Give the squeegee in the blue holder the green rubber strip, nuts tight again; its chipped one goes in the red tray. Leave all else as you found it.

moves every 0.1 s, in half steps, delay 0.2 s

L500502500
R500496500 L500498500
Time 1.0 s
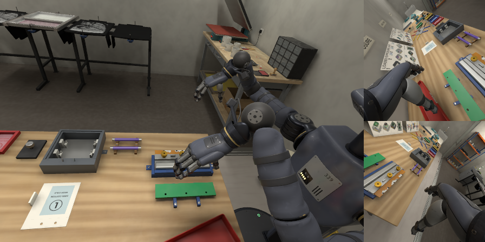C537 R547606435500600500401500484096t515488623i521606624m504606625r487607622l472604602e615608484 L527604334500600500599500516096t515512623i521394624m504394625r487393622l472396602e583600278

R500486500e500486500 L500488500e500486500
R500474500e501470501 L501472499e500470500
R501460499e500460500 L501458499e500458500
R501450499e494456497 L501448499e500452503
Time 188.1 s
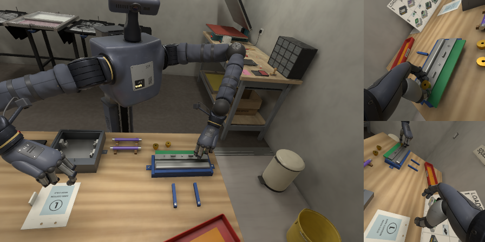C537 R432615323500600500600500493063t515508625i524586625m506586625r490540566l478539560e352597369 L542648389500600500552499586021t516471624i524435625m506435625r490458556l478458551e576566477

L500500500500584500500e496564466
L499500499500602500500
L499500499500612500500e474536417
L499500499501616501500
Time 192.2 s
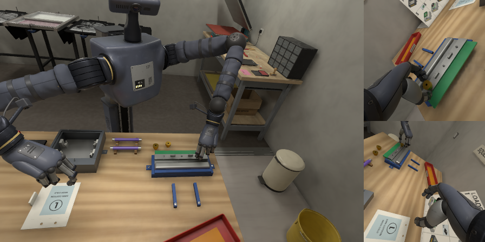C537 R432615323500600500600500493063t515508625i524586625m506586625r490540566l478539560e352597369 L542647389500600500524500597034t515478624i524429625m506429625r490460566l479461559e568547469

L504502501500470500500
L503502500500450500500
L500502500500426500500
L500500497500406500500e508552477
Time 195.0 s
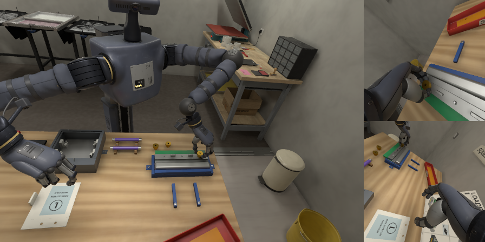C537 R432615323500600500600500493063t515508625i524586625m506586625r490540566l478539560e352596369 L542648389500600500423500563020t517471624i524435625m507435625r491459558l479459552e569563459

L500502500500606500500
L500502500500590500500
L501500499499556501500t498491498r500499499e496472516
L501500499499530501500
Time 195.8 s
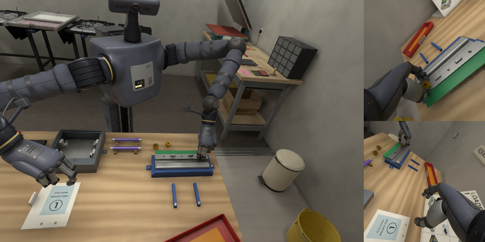C537 R432615323500600500600500493063t515508625i524586625m506586625r490540566l478539560e352597369 L542648389500600500503500600021t516471624i523435625m506435625r490457556l478458551e571554472

L500502500500518500500l500500501
L500502500500518500500
L500502500500518500500
L503502497500516500500e482476481
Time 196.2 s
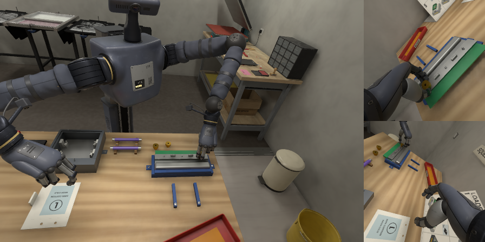C537 R432615323500600500600500493063t515508625i524586625m506586625r490540566l478539560e352597369 L542648389500600500517500599021t516471624i523435625m506434625r490457556l478458551e568548469

L501502499500518500500e512514511
L500502500500524500500t498493498l501500500
L500502500500534500500t498491497
L501502501500538500500t498490497i500503499m500504498e550612555
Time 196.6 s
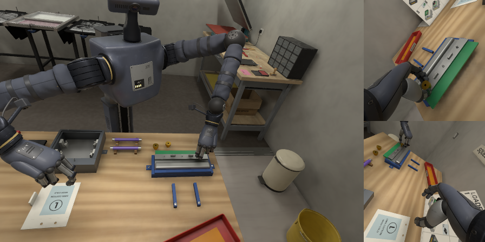C537 R431615323500600500600500493063t515508625i524586625m506586625r490540566l478539560e352597369 L542648389501600500531500595021t516471625i523436625m507435625r490457556l478458551e569550470

L503502500499540501500
L501502499499540501500e521588525
L501500499500550500500t497491497e512590511
L501500499501572499500t497490497
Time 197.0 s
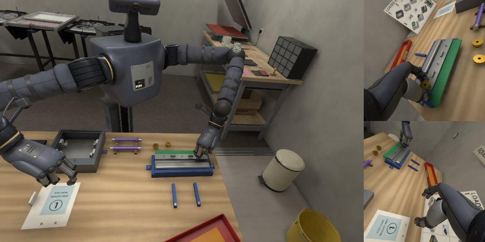C537 R432615323500600500600500493063t515508625i524586625m506586625r490540566l478539560e352597369 L542648389500600500553500585020t516471624i523436625m507435625r490457556l478458551e576566477

L501502499500592500500
L501502499500604500500
L501500499500608500500
L499500499500608500500e462518403
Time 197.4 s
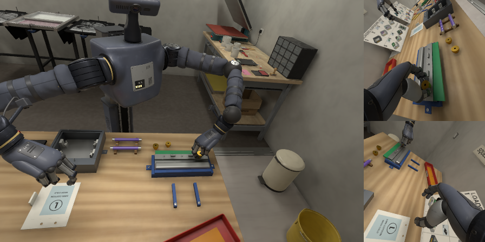C537 R432615323500600500600500493063t515508625i524586625m506586625r490540566l478539560e352597369 L542648389500600499593500536020t516470624i523436625m507435625r490457556l478458551e575585471

L499500499501608499500
L499500499501608499500e449490405
L499502499501608499500e447482411
L497500500501608499500
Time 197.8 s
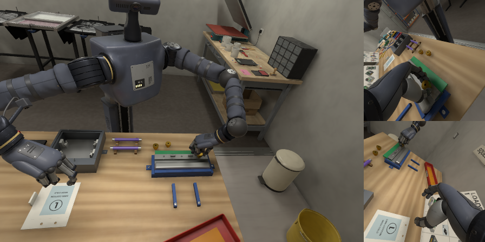C537 R432615323500600500600500493063t515508625i524586625m506586625r490540566l478539560e352596370 L542648389500600499592500460019t517470624i523436625m507435625r490457556l478458551e567586452

L497500500501596499500t494492498
L497500500503556497500
L497500500503520497500t491492497
hold
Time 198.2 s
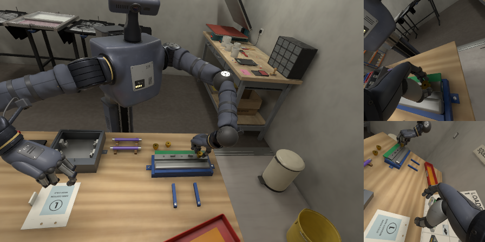C537 R432615323500600500600500493063t515508625i524586625m506586625r490540566l478539560e352597369 L542648389499600499551500414019t520470624i523436625m506435624r490457556l478458551e559584441

hold
L497500500500540500500e487488485
L497500500500574500500
L497500500500558497500
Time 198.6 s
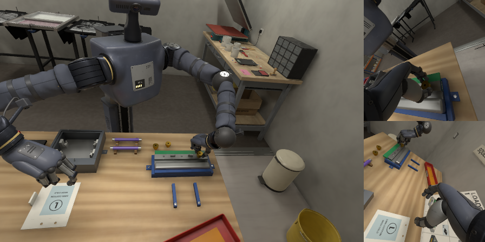C537 R432615323500600500600500493063t515508625i524586625m506586625r490540566l478539560e352597369 L542648389499600500548500412019t520470624i523436625m506435624r490457556l478458551e558584440

L493500499501524499500t491492498
hold
hold
L499500501500500500500
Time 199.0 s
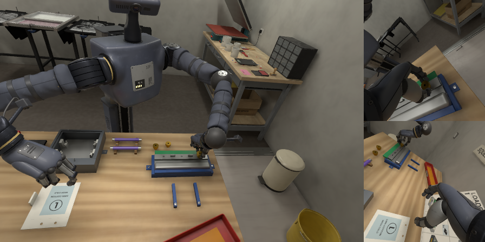C537 R432615323500600500600500493063t515508625i524586625m506586625r490540566l478539560e352597369 L542648388499600500517500401019t515470624i523437625m507434625r490457556l478458551e556582437

hold
hold
hold
L496500502t498493498m500504499
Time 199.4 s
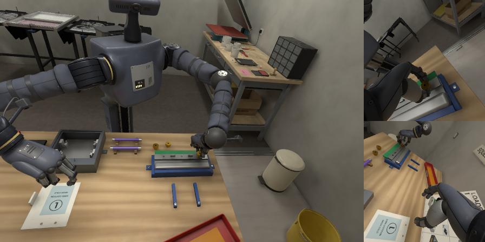C537 R432615323500600500600500493063t515508625i524586625m506586625r490540566l478539560e352597369 L542648388499600500517500401019t514470624i523437625m507434625r490457556l478458551e556582437

L494500503500502497500t499497500i500501500m500502500
L494496503t500501500i500499500m500499500
L496492502500492497500t500502500i500498500m500498500
L499494501501452499500t500502500i500497500m500496500
L501498501500410500500t500503500i500496500m500495500e526512528
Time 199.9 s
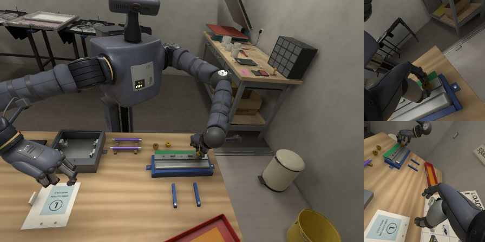C537 R432615323500600500600500493063t515508625i524586625m506586625r490540566l478539560e352597369 L542647389500600500518500402023t514473624i524435625m507433625r490457556l478458551e556582437

L503502503500390500500t500505500i500495500r500500503l500501501
L503502503500386500500r500501504l501503503
L503502503500386500500t501503500i500497500r500503505l501502505e555508582
L501500501500386500500r500502505l500501503
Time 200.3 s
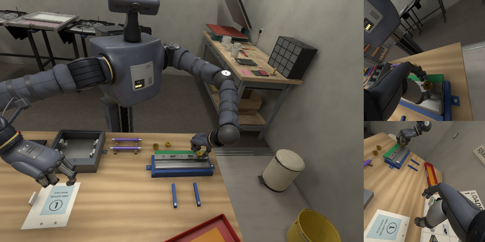C537 R432615323500600500600500493063t515508625i524586625m506586625r490540566l478539560e352597369 L542647389500600500579500438033t514477624i524430625m507428625r490458558l478460553e563585446

L500500500500384500500r500500504l500500502e551496598
L499502501499384501500m499500500r500499503l500500502
L500502503499384501500r500500502e538476602
L500502503499388501500r500500502l500500502
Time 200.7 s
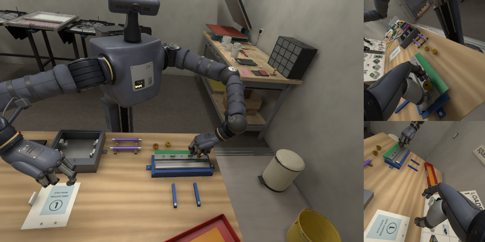C537 R432615323500600500600500493063t515508625i524586625m506586625r490540566l478539560e352597369 L542647388501600500598499517035t515478624i524428625m507428625r490459564l478461557e574585466

L500498500497404500500e516448565
L499500501499422499500r500500501l501500502e505434535
L499502501500432500500
L500502500499438501500
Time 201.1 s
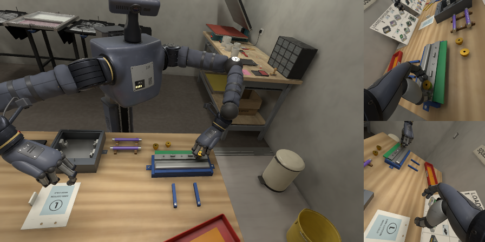C537 R432615323500600500600500493063t515508625i524586625m506586625r490540566l478539560e352597369 L542647389500600500568500573035t515478624i524428625m506428625r490459566l478461558e577578477

L500500500499446501500
L499500501500452500500e488452489
L496502502501452501500e499492499
L497500500501452501500e510534512
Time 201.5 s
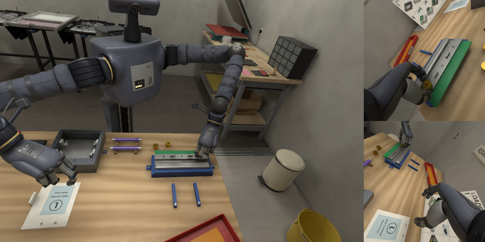C537 R432615323500600500600500493063t515508625i524586625m506586625r490540566l478539560e352597369 L542647389500600500528500596035t515478624i524428625m506428625r490459566l479461560e575562478

L499484501500454500500e510540515
L496464504499458499500e506516514
L469462518500462500500e502498504
L442474533500464500500e498500490
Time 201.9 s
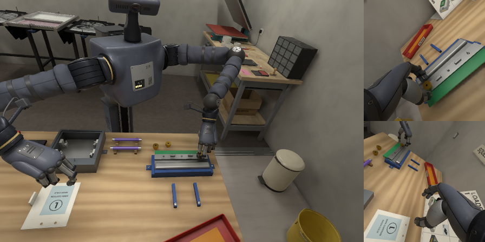C537 R432615323500600500600500493063t515508625i524586625m506586625r490540566l478539560e352597369 L541644389500600500499500600035t515478624i524428625m506428625r490459566l479461560e577567480

L423490543500464500500e496506475
L419498548500464500500e492508456
L419502548500464500500e484510435
L418504546500462500500e476512417
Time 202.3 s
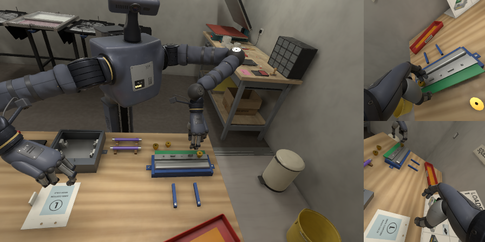C537 R432615323500600500600500493063t515508625i524586625m506586625r490540566l478539560e352597369 L527639398500600499469501595035t515478624i524428625m506428625r490459566l479461560e576568475

L419510545501462501500e466518405
L422518545503464500500e459530398
L444534533503464500500e456544409
L468552519500462500500e457542423
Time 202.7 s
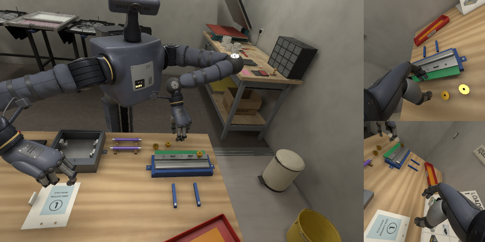C537 R432615323500600500600500493063t515508625i524586625m506586625r490540566l478539560e352597369 L510641407500600499445500584035t515478624i524428625m506428625r490459566l479461560e569572457

L489554509500462500500e464538444
L497544503500464500500e471540461
L500528500501476499500
L500512500501490499500
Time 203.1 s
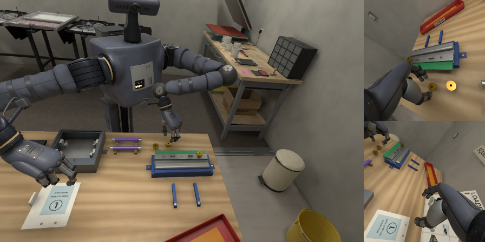C537 R432615323500600500600500493063t515508625i524586625m506586625r490540566l478539560e352597369 L505650410500600499427501568035t515478624i524428625m506428625r490459566l479461560e563579446

hold
hold
L501516499501488501500
L501530499501476501500
